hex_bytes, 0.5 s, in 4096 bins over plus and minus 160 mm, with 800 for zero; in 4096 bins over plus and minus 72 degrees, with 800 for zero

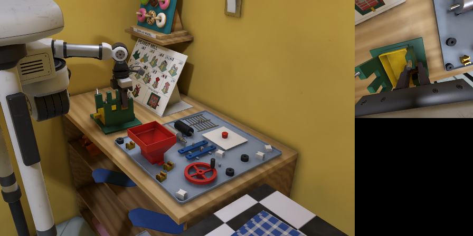R -225 588 1282, 0 100 0, 51 0 -86, 21. Base. Camera 693, 0 46 89, 100 -1 0

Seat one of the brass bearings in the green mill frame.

804800806800800800B5A800800800
